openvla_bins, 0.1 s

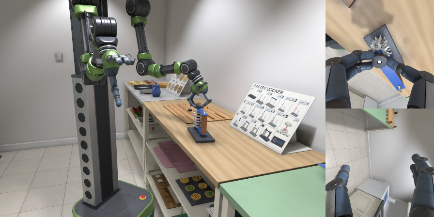R -125 -75 679, 40 65 -65, 21 -75 -62, 126, tips 0 -75 146, 12 74 147, -12 74 147. L 203 -4 1285, -1 96 26, 88 13 -46, 21, tips 0 20 130, 12 -17 131, -12 -19 131. Base. Camera 482, 1 -96 -26

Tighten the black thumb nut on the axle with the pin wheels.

128 128 128 128 128 128 255 128 128 128 128 128 128 128 128 128 128 128 128 129 99 120 51 128 129 129 128 126 128 128 126 128 128 128 128
